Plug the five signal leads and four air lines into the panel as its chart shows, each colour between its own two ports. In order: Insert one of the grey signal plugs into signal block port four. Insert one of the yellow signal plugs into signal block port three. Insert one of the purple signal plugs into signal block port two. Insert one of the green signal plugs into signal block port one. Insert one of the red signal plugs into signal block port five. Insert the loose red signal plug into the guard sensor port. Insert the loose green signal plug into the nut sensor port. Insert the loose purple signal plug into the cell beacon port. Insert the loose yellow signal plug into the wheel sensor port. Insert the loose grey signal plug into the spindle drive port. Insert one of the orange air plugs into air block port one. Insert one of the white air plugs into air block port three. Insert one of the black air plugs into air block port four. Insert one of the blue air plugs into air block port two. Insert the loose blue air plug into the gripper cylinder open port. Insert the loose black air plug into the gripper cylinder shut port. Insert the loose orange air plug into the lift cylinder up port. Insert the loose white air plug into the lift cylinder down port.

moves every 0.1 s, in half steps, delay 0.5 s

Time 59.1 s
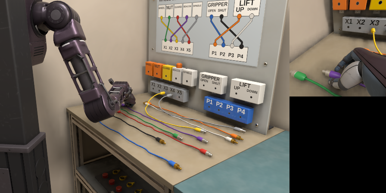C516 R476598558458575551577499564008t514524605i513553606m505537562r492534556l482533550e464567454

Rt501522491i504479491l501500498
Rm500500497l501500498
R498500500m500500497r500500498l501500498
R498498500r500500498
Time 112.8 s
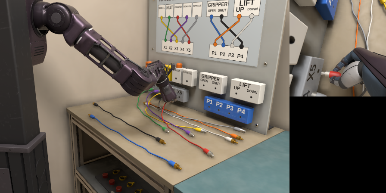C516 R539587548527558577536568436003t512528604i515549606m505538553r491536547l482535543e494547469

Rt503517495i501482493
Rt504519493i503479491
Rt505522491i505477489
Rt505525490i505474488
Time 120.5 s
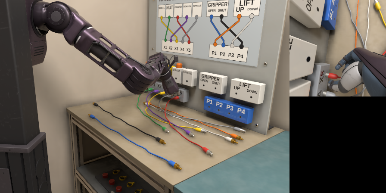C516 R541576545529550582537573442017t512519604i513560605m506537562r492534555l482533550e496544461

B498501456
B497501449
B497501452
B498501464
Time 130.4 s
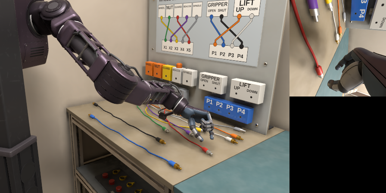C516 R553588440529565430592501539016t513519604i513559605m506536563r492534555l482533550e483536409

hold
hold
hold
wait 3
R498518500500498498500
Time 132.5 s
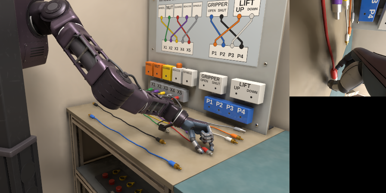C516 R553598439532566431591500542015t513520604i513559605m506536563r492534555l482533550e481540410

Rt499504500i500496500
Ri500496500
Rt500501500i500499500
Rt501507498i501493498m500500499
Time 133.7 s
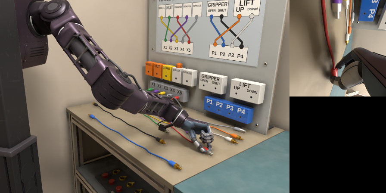C516 R553598439532565431591499542001t512529604i519549605m506536560r492534553l482533548e481540410

hold
Rt511520492i500484493m500500498r499501498l500501498
hold
R498500500
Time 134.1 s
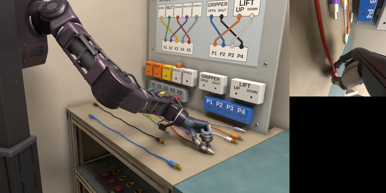C516 R553598439532565432591499542001t509529604i518548605m506536556r492533551l483533546e481540410

Rt504515495m500501499
R496506501t501504499i494496499m500501500
Rt501499500i498503501m500500501
Rt501497500i499505501m500499501
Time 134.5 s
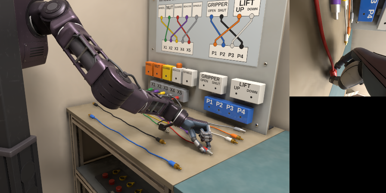C516 R553597439532565431591499542002t514527604i522547604m506536554r492534549l482534544e481540410

Rt501495499i501507500r500500501l500499501
Rt500493499i497513501m500500504r500500503
Ri494516501m500500505l500499504
Rt499498500i491515501m500500505
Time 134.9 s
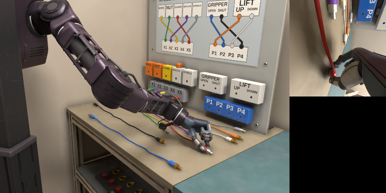C516 R553597439532566432591499542005t513525605i521547605m506537554r491534548l482534544e481539410

R498496502i492507500m499500504r500500503
R497480507i497499500m499500503
R495462509i500495500r500501503l500500501
R494454511r500500502l500500501e510476490
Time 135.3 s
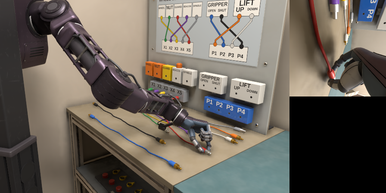C516 R553598439532566432591500542016t513518604i519557605m506536557r491534551l482533545e481539410

R494458511l500500501
R495472507l501500501
Rr500500501l501500501
hold
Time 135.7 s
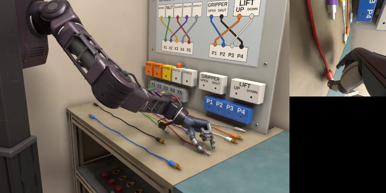C516 R553594439532566432591500542018t513519604i512563605m505536561r492534553l482533548e481538409

Rl500500501
hold
hold
R496510501498494498500
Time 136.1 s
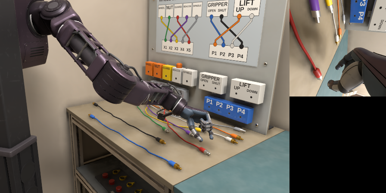C516 R552588440532566432591500542017t513519604i513560605m505536562r492534555l482533549e482535408

R490526500498486498500
R487536496498482498500
R491534495498486498500
R495530497498492500500
R500528498
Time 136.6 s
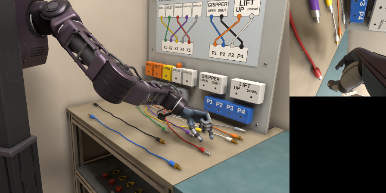C516 R552589440532565432591500542017t513519604i513560605m505536562r492534556l482533550e482535408

R500520498
R498510500
hold
R498498502
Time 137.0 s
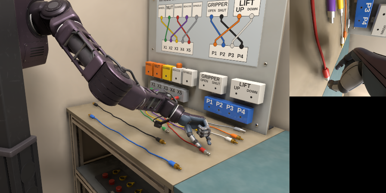C516 R551595440539564434586500551017t513519604i513560605m505536562r492534556l482533550e479537406

hold
R500498502500498500500t500504500i500496500
R498500502500494500500
R496500501500490500500t500504500i500495500
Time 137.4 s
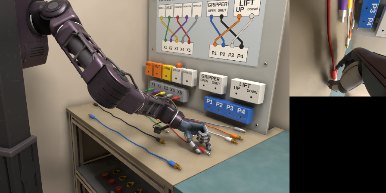C516 R551599439539564434586500551017t513519604i513560605m505536562r492534556l482533550e479538407

Rt500504500i500495500
Ri500495500
R500498502t500503500i500495500
Rt499503500i500495500
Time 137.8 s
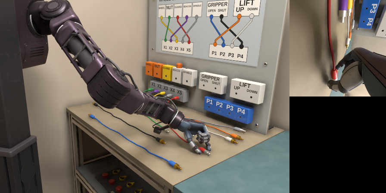C516 R551599439540564434585500552015t513520604i513559605m505536562r492534556l482533550e479538407

Rt500503500i501495500
Rt500504500i501495500
Rt501503499i501495498
Rt501509497i501490496m500500498r500500498l500501498
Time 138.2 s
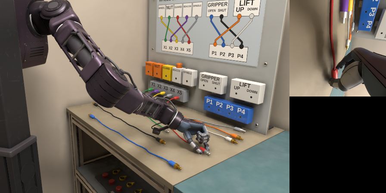C516 R551599439542564436583500555008t513525604i513553605m505536562r492534556l482533550e478537406

R498498502t501515494i502485493m501500497l501500498
Rt501516494r500500497
Rt502517494i503485494m500500497l501500498
Rt502516495m500500497r500500498
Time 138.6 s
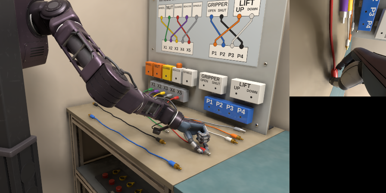C516 R551599439542564436583500555005t513526605i513550606m505536562r492534556l482533550e478537406

Rr500500498l500500498
Rm500500497r500500498l500500498
hold
R497482507500498498500m500500498r500500498l500501498
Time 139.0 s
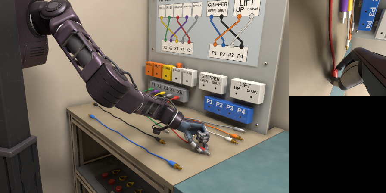C516 R551599439542564436583500555003t513527604i513549605m506536559r492534553l483533548e478537406

R493458516
R486430533497488492500t503515495m500501498r500500498e483496485
R475412555493476485500e459522487
R468404573492466479500e446542493
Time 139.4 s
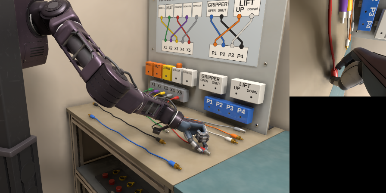C516 R551598439542564436583500555003t513527604i515549605m505536556r492534551l482533546e478537406

R464404586490462477500r500501499l500501499e465532500
R464412594490460477500e481524507
R465420598490460477500e500514512
R463428602491460481500
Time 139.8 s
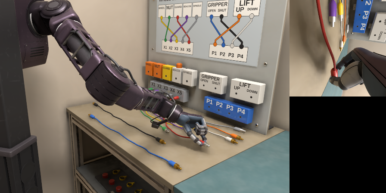C516 R549589444548562438580498560003t513527604i515549605m505537554r492534549l482534544e475537403

R462432604489460484500t503515495r500501499
R462438608489460486500
R461446613488460488500
R462454616486458490500e574474548
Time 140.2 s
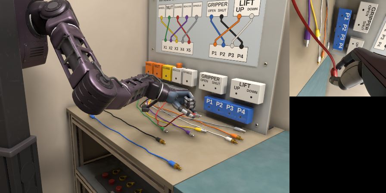C516 R543570461571550450561492579003t513527604i515549605m505537553r492535548l482535543e470542404

R462460618486458492500e579466557
R464468618485458497500
R465474622484458499500
R465484624482458503500
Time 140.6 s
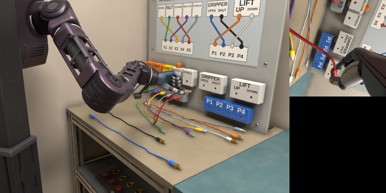C516 R536557482587538469536493593003t514527604i515549605m505537553r492536547l482535543e480540410

R466494626481458507500
R469502625479460510500
R475512624476460512500
R479522624475460517500t504516495
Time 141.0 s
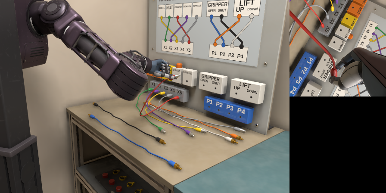C516 R529549506595532492508502600003t514527604i515549605m505537553r492536547l482535543e496533423

R481532623473460521500
R487542622472462523500
R497554620470462526500
R506552603476468523500
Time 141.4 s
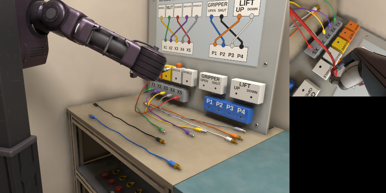C516 R523548532593536513480516597003t514527604i515549605m505537553r492536547l482535543e506527443

R514544579486480515500
R512530547493490507500
R506514521
hold
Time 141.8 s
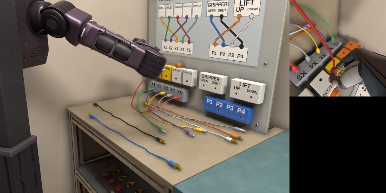C516 R520556556582551526454530584003t515527604i515549605m505537553r492536547l482535543e505532464

hold
hold
hold
R502498502504498497500
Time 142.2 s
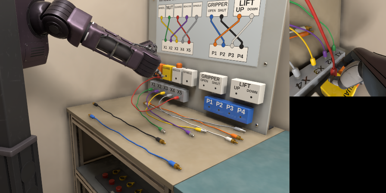C516 R523564570573561530442534574003t516527604i515549605m505537553r492536547l482535543e502533476

R507498503505498493500
R507498505t501515495
R505498505502500498500
R505498505
R505498503
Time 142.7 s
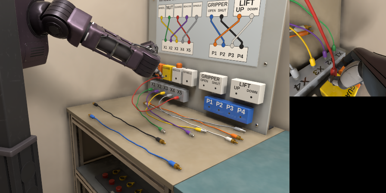C516 R523564571573561531441533574003t516527604i515549605m505537553r492536547l482535543e502533476

R503498504
R505498503
hold
R502498502
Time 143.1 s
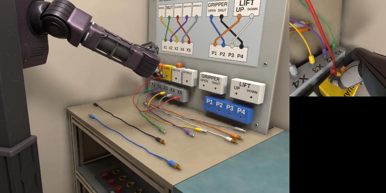C516 R525564572575558532442533574003t515527604i515549605m505537553r492536547l482535543e502533476

hold
hold
hold
R504498501t501519493i502482492
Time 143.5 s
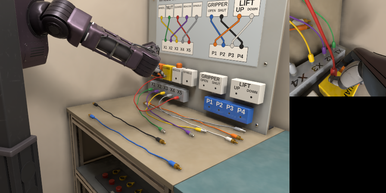C516 R526564572574558533442533574003t516527604i515549605m505537553r492536547l482535543e502533477

R509498505t501526488i503474487
R511498504t502527487i505474486
R513498504t502527487i506473486
Rt501527487
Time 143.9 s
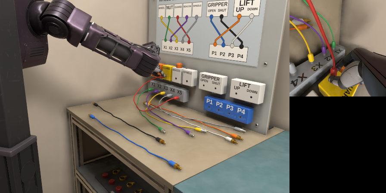C516 R526564573574558533442533574003t516527604i515549605m505537553r492536547l482535543e502533477

hold
Rt499526488
hold
hold
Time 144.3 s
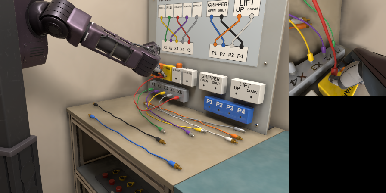C516 R526564573574558533441533574002t517529604i513549605m505537553r492536547l482535543e501532478

R515500503
R521498502
R523498504
R525498504t498525488i506472485
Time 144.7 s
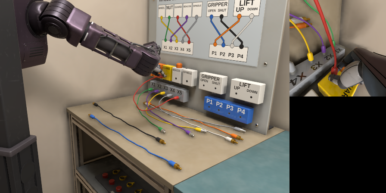C516 R527564573574559533441533574002t517529604i513549605m505537553r492536547l482535543e501532478

R525498504
hold
Rt500525488i506471485
hold
